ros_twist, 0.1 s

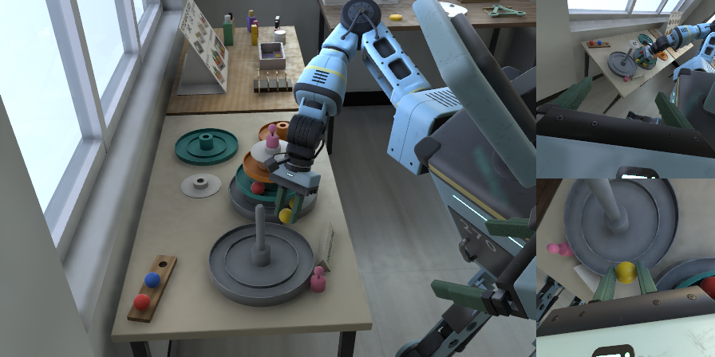R 377 -380 872, 33 16 -93, 42 -91 -1, 34. L 414 151 1212, 13 -85 -52, -94 -27 20, 110. Base. Camera 828 431 1649, -36 -73 -58, -89 46 -1

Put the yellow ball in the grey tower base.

right_twist: {linear: {x: -0.005, y: 0.000, z: -0.046}, angular: {x: 0.00, y: 0.00, z: 0.00}}
right_gripper: {position: 0.028}
left_twist: {linear: {x: 0.000, y: 0.000, z: 0.000}, angular: {x: 0.00, y: 0.00, z: 0.00}}
left_gripper: {position: 0.110}
cmd_vel: {linear: {x: 0.000, y: 0.000}, angular: {z: 0.00}}
